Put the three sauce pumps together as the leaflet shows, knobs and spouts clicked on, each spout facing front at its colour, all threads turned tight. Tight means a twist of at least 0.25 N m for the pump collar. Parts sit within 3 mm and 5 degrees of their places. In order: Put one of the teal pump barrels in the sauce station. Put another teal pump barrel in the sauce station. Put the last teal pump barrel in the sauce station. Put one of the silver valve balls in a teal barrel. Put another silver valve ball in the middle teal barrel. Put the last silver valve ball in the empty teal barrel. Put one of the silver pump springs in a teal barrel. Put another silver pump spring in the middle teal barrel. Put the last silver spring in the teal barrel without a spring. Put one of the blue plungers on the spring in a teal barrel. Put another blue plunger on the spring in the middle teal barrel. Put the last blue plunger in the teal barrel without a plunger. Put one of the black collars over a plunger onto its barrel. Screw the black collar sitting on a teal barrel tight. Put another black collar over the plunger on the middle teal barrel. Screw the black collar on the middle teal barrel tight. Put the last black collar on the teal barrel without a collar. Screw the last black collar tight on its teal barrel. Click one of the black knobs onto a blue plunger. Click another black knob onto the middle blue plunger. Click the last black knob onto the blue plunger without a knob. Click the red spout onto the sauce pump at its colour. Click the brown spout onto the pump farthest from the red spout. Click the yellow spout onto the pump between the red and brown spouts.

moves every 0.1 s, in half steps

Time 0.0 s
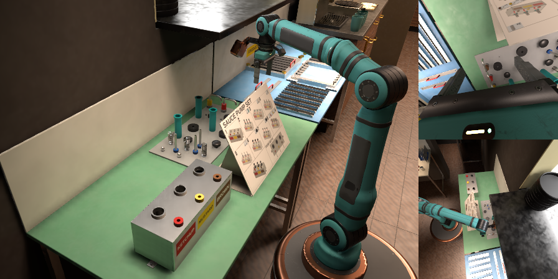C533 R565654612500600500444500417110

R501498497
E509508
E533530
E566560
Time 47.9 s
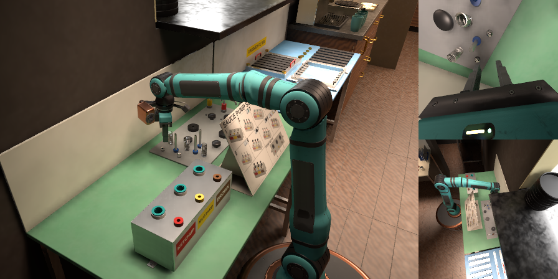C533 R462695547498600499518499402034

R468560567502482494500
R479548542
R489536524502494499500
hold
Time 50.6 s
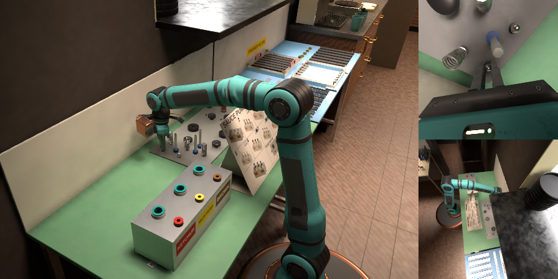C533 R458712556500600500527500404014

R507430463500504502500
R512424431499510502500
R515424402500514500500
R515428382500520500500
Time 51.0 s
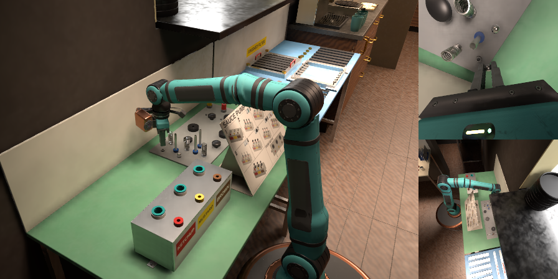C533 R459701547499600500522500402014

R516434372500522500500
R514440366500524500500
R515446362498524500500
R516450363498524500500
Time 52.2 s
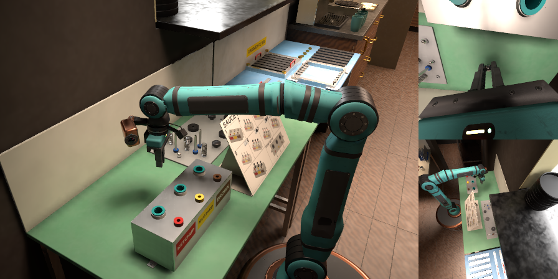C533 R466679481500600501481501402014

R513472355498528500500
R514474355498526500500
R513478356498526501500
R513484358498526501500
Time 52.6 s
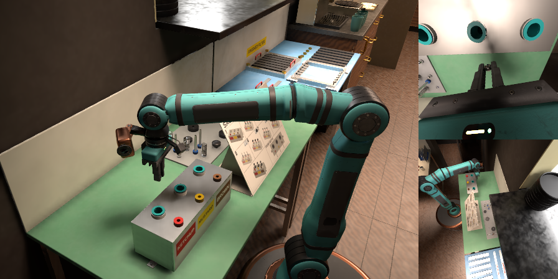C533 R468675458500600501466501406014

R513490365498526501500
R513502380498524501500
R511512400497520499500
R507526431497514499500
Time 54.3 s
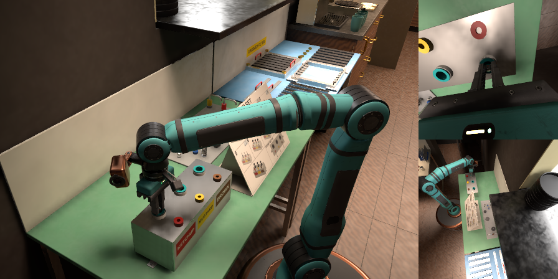C533 R470682433500600500450500413014

R504496502500500500514
hold
hold
R503498501
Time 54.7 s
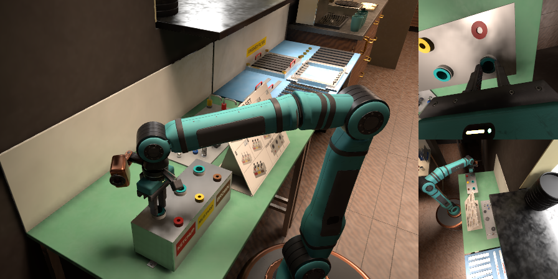C533 R470682433500600500450500413028

R503490501
R503474501
R502458511500504500500
R503450526501508502500
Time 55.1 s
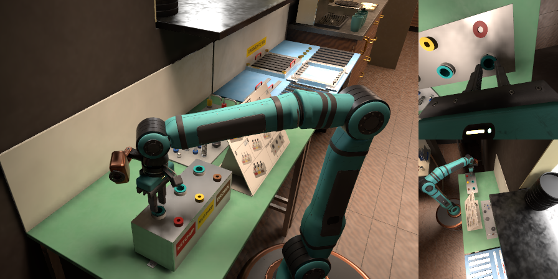C533 R470678434500600500450500414028

R504454555501516502500
R506464589502526503500
R509478618503534505506
R511492636503540505500
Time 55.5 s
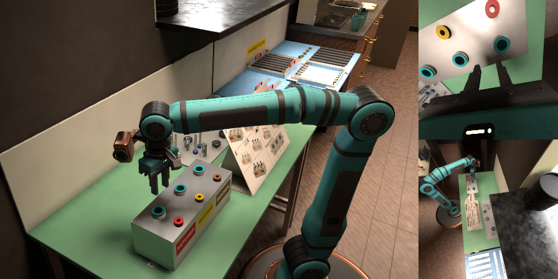C533 R470673445499600501440500420034

R511504644506544506500
R510514651506544506500
R510520651508546504500
R511524651508544504500
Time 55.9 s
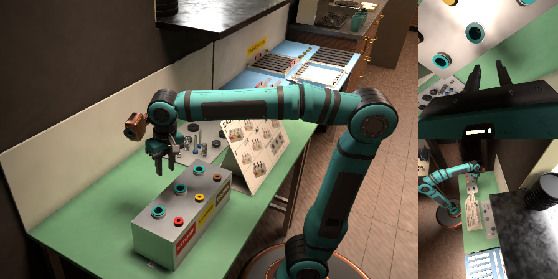C533 R472675471496600504420499440034

R512528649508544504500
R511532650508544504500
R511534648508544501500
R510538649508544501500
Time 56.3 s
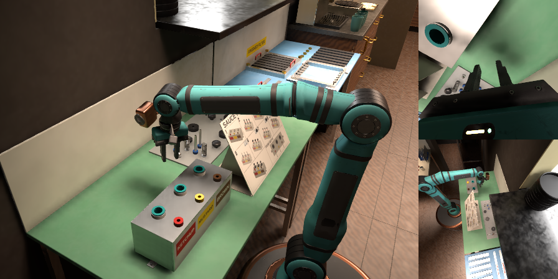C533 R473680495496600508408500461034

R511540646508544501500
R513544646510544502500
R512546644510544502500
R511550644510542501500
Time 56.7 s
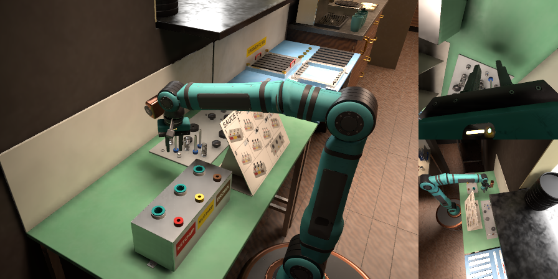C533 R474688519498599512401500485034

R511554640508542500500
R510558633508538500500
R510560614507534501500
R509560591506528499500
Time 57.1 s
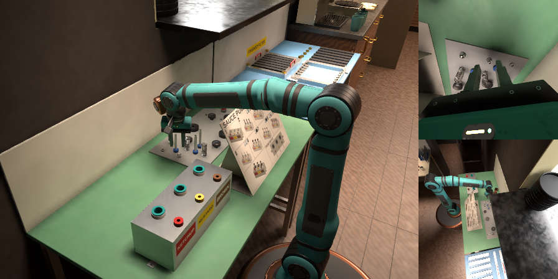C533 R476697539501599515400500506034

R507554563506520499500
R504544538
R502530518
hold
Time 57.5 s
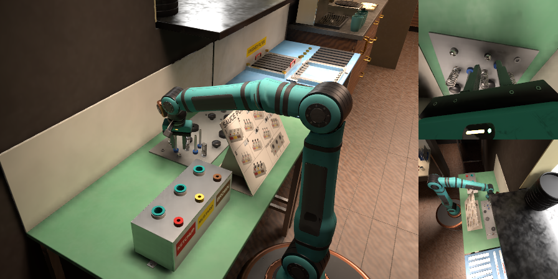C533 R476704546502599517401500512034

hold
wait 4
R501498498
R500498497
hold
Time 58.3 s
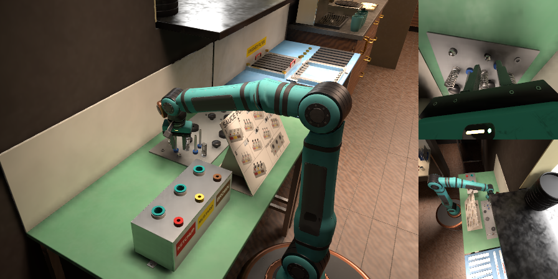C533 R476705546502598517401500512034

hold
hold
R503512500
R503526500
R503540500
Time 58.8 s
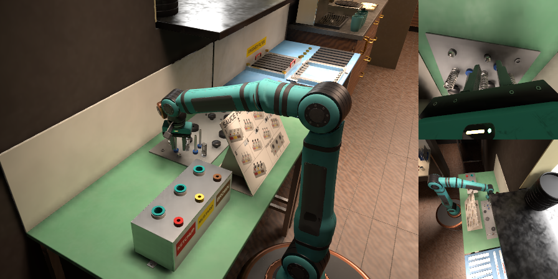C533 R476706546502598517401500512034

R503544500
R501538498
R501526498
R501514498
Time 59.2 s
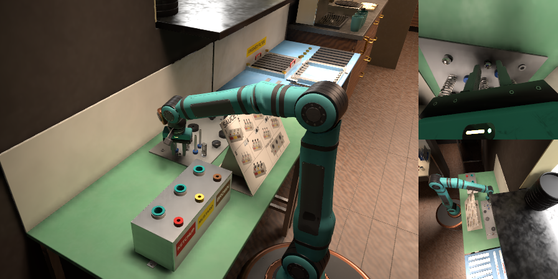C533 R476713546503598517401500512034

hold
hold
R501498498500500500466
hold
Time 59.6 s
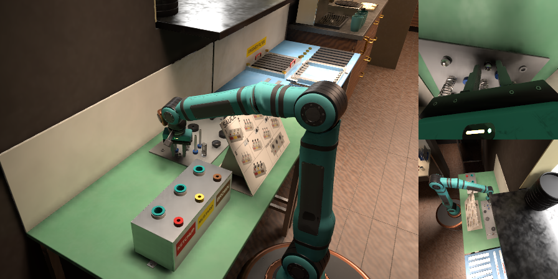C533 R476714546502598517401500512025

hold
hold
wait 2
R501482498
R502466497
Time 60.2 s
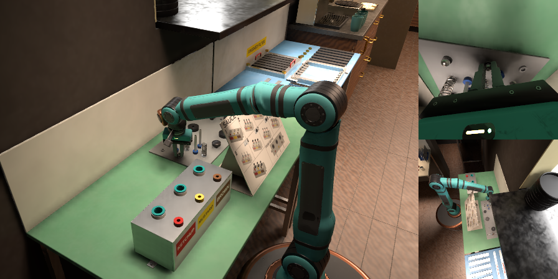C533 R476714546503598517401501512014

R503444482499494502500
R506428465499488502500
R507418436497476500500
R508416410494466501500
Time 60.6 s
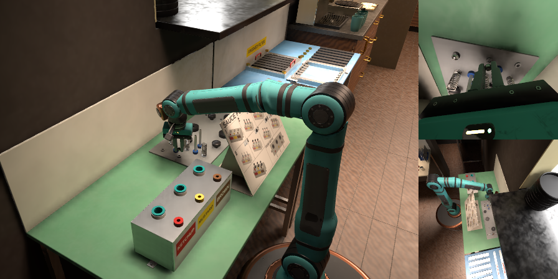C533 R477704541501599517400500506014

R508420391493460499500
R511426380492456501500
R512434378493454499500
R513440375490452499500
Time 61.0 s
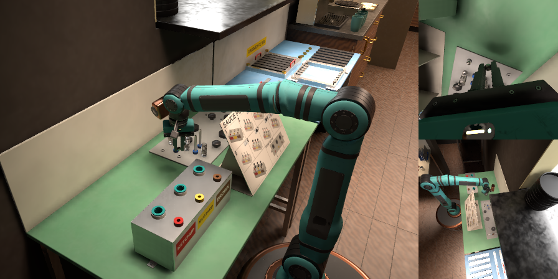C533 R478692523498599514401500483014

R512444373490452498500
R512448375490452498500
R512452373492452497500
R512456375492452496500
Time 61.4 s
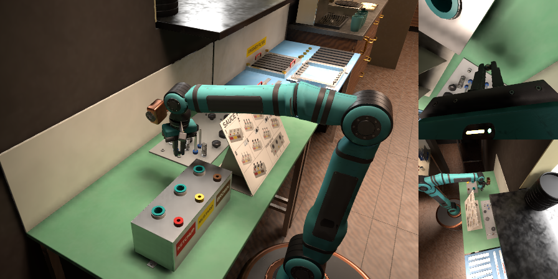C533 R480683503496600509410500457014

R512460375492452496500
R512462374492452496500
R515466375492452496500
R513470376492454496500
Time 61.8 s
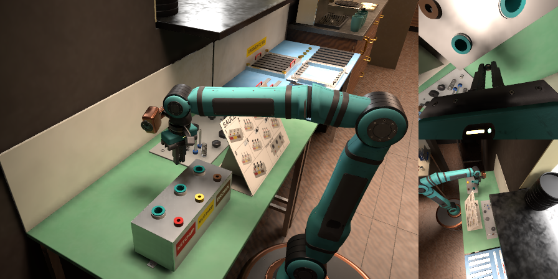C533 R481677483497600505424501435014

R514478382492456495500
R512486389494458494500
R510498403495462496500
R509508421495470496500
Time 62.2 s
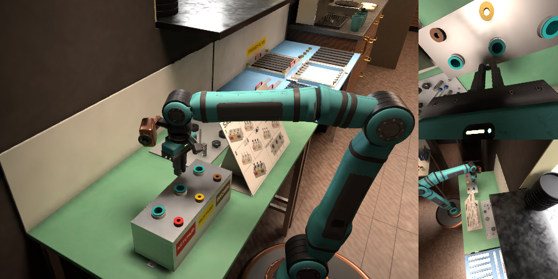C533 R483675465499600502442501418014

R508522445496480498500
R507534467497488499500
R504536482
R502532492
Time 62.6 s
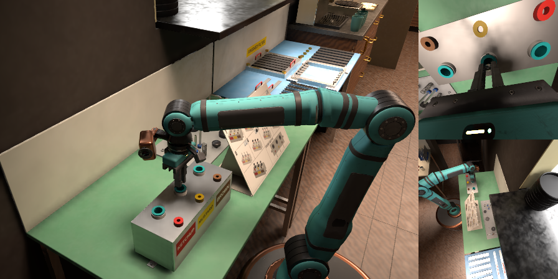C533 R484679458500600500450500413014

hold
hold
hold
hold
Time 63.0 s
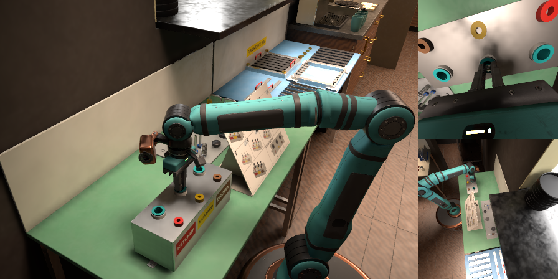C533 R484682458500600500450500413014

R503498501500500500514
hold
hold
R502498499
